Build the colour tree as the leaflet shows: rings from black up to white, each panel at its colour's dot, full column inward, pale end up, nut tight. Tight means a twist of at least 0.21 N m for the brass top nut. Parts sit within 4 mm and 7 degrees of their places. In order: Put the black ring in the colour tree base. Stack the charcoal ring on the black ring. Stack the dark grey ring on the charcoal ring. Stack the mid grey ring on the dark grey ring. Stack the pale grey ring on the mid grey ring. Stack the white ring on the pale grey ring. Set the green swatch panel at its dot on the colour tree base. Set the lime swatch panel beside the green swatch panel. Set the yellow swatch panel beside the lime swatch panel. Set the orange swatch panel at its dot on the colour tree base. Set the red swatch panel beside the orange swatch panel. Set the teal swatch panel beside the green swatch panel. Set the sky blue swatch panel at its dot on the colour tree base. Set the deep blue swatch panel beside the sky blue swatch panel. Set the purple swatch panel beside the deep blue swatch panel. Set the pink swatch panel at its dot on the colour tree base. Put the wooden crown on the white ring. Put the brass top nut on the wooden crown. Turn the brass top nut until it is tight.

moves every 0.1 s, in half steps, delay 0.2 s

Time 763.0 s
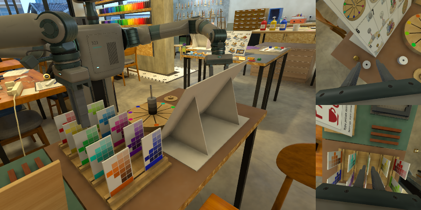C525 R438565365500600500429499570021e353501376 L572586468499593463400500502058e557508576

L502530502
hold
hold
hold
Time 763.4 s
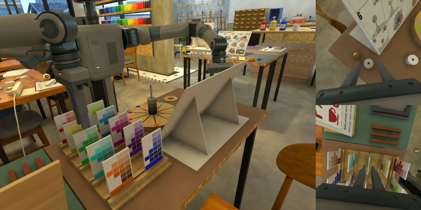C525 R438565365500600500429499570021e353501376 L574595469500593463400500499058e557513576

hold
hold
hold
L498498500
L496498498
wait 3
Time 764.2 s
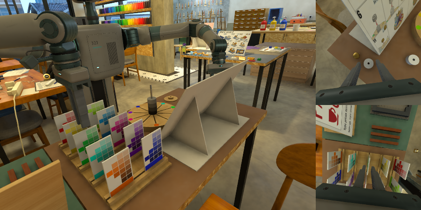C525 R437565365500600500429499570021e353501376 L574595468501593463400500499058e557513575

hold
L500506502
L500514502
L500524500
L500528500
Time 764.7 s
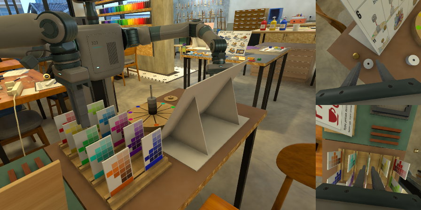C525 R437565365500600500429499570021e353501376 L573596468501593463400500499058e557513575

L500528500
L500524502
L500514502
L498508502
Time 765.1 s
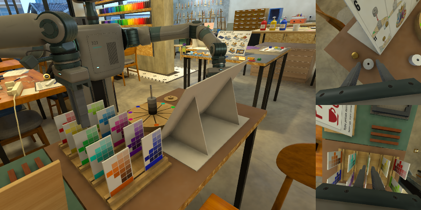C525 R438565365500600500429499570021e353501376 L574600468500593463400500499058e558515574

hold
hold
hold
L500498502500500500460
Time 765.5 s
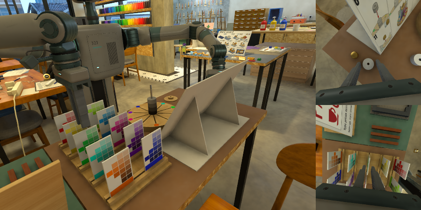C525 R437565365500600500429499570021e353501376 L574602468501593463400500499058e558516574

L500498502500500500460
L500498502500500500460
L498498500500500500490
L498498500500500500490
L498498500500500500490
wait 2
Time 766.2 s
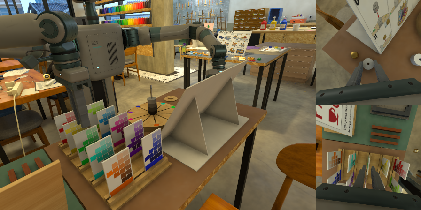C525 R437565365500600500429499570021e353501376 L574602468500593463400500499040e558517574

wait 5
L492490504
L480476507
L452444513e496468518
L420410516e493448530
L382374519
L354352518
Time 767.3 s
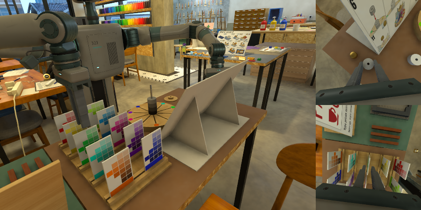C525 R438565365499600500429499570021e353501376 L571599469501593463400500499040e558515576

L336340511
L328340501e486410484
L330354487e483402454
L333374471
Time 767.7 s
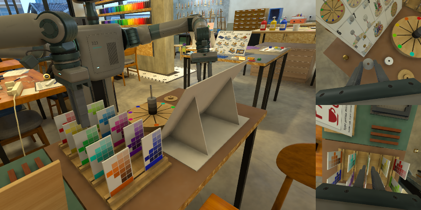C525 R437565365500600500429499570021e353501376 L550577471501593462400501499040e556503581

L337412454
L340446440e477426377
L346474424e472438357
L354488414e462446343
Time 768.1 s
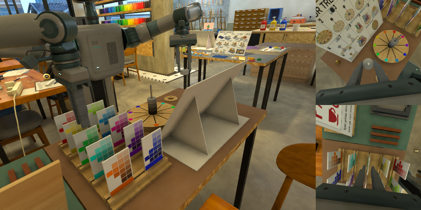C525 R437565365500600500429499570021e353501376 L523556467501593463400501499040e553488571

L365494406e456458341
L383498405e452470351
L408500419e457482379
L432500438e466492411
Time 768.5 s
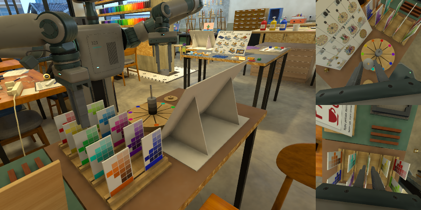C525 R437565365499600500429499570021e353501376 L499553453501593464400501499040e547477547

L459504461e478500445
L479510481
L492520494
L498526500
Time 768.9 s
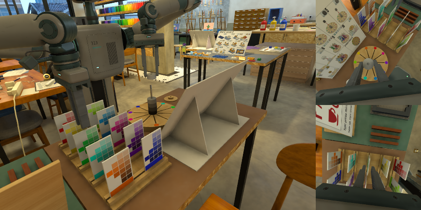C525 R437565365500600500429499570021e353501376 L486553441501593464400500499040e540474530

L498524502
L500518502
hold
hold
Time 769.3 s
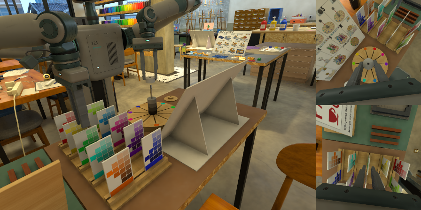C525 R437565365500600500429499570021e353501376 L485557440500593463400500499040e540476527

hold
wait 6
L500498506
hold
hold
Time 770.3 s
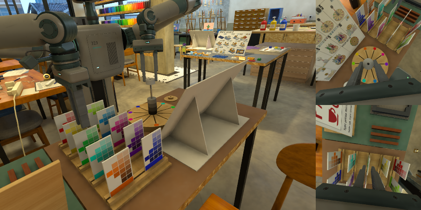C525 R437565365500600500429499570021e353501376 L485558440500593463400500499040e540477527

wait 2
L500500502
L500502502
L500506502
L500510502
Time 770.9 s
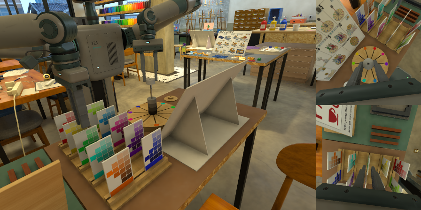C525 R437565365500600500429499570021e353501376 L485558440500593463400500499040e540477527

L500512502
L500512502
L500512502
L498512504
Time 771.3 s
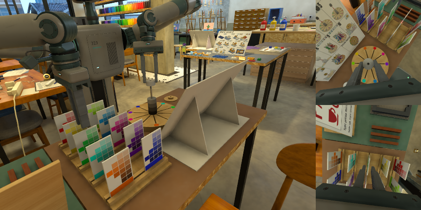C525 R437565365500600500429499570021e353501376 L485560440500593463400500499040e541478527

L498512504
L498512504
L500512502
L500512502
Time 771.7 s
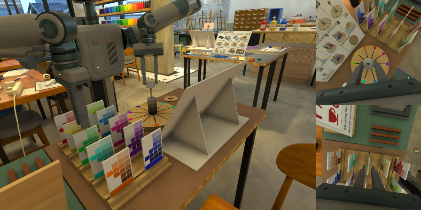C525 R437565365500600500429499570021e353501376 L485562440500593463400500499040e541480526

L500512502
L500512504
L500510504
hold
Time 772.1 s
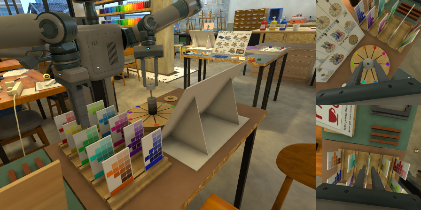C525 R437565365500600500429499570021e353501376 L485565440500593463400500499040e541481526

hold
hold
hold
L500508502
L500522502e502512492
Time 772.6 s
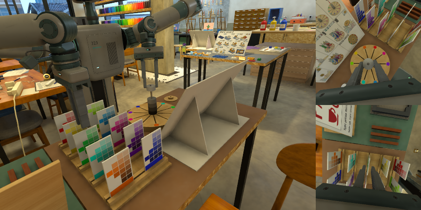C525 R437565365500600500429499570021e353501376 L485566440500593463400500499040e542482525

L498542502e506526486
L498554504e506532484
L498550504e508534486
L500536502e506524490
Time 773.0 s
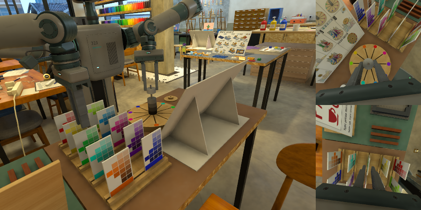C525 R437565365500600500429499570021e353501376 L485570440500593463400500499040e542483524

L500518502
L500506502500500500515
hold
hold
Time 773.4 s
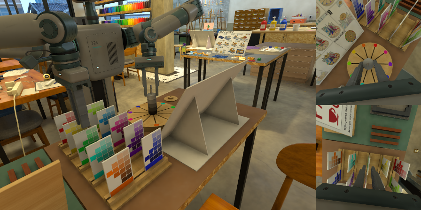C525 R437565365500600500429499570021e353500376 L485576440500593463400500499040e542487522

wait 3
L500490504
L500476504
L504446506
L512418512
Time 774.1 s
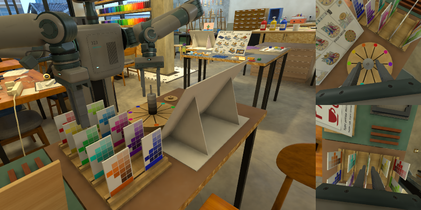C525 R437565365500600500429499570021e353500376 L485576440500593463400500499055e542487522

L533400525e506450564
L555402542500500500503e516456590
L586432564e533484617
L608474581e546518635
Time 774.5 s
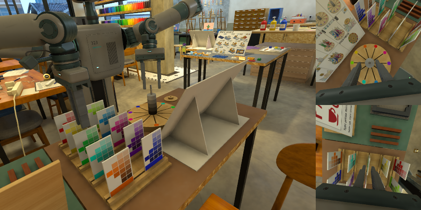C525 R437565365500600500429499570021e353500376 L487565442500593463400500499055e542482527

L627532593e554556643
L633578596500500500500e552582641
L627618593e546598627
L612636583e535602609
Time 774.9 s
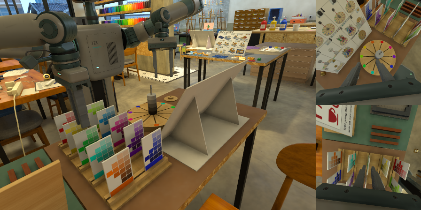C525 R437565365500600500429499570021e353501376 L503559453500593463400500499058e549482548

L588636568e524592579
L563624550
L537600531
L518576517
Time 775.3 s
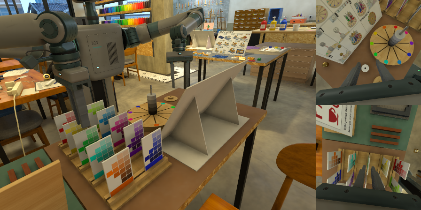C525 R437565365500600500429499570021e353501376 L523579466500593463400500500058e555498568

L508548508
L502526504
hold
hold
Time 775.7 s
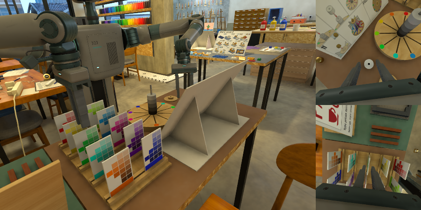C525 R437565365500600500429499570021e353501376 L528594470500593463400500500058e557507571

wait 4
L498498500
hold
hold
hold
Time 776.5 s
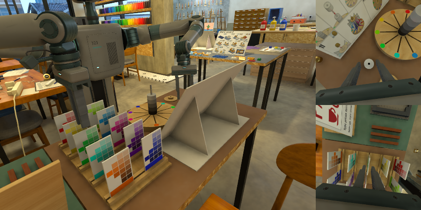C525 R437565365500600500429499570021e353501376 L528595470500593463400500499058e557508571

L498508502
L498516504
L498526504
L498528504
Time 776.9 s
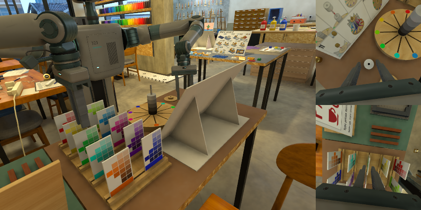C525 R437565365500600500429499570021e353501376 L527596470500593463400500499058e557508571

L500526502
L498522502e502510492
L500516502e502506496
Le500502492
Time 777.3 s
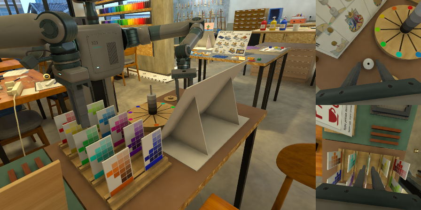C525 R437565365500600500429499570021e353501376 L527600470500593463400500499058e557511570

L498504502
hold
hold
L498498502500500500460
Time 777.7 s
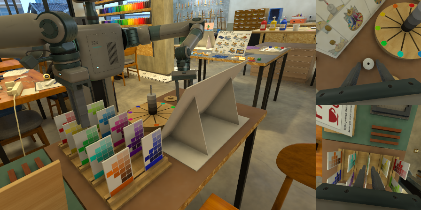C525 R437565365500600500429499570021e353501376 L527602470500593463400500499058e558511570

L500498502500500500460
L500498502500500500460
L500498502500500500490
L498498502500500500490
L498498502500500500490
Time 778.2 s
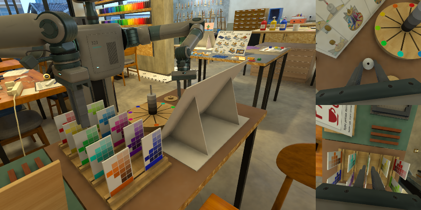C525 R437565365500600500429499570021e353501376 L527602471500593463400500499040e558511570

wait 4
L498490500
L492476496
L476444483
L453412467e495448460
L422378446e486424422
L394352427e475400395
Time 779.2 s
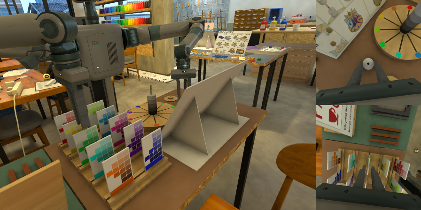C525 R438565365500600500429499570021e353501376 L526599470500593463400500499040e557510569

L372340414500500500500e460386371
L361340408e446382363
L365354410e436392368
L376376419e435408382
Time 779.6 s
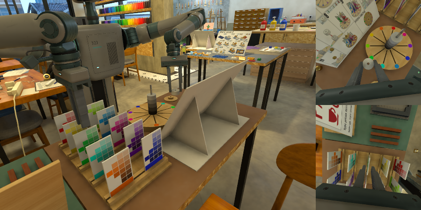C525 R437565365499600500429499570021e353501376 L511577459501593463400500499040e554495554

L400412435e443436406
L427448452e458462429
L455482471
L478502487
